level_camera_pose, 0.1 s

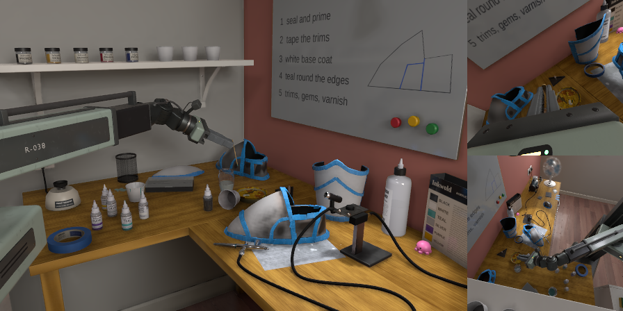R -20 297 1248, 82 48 30, 21 23 -95, 8. Camera 496, 0 26 96, 100 1 0
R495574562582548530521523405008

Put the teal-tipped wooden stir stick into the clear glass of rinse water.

R488574568582549531530510405001
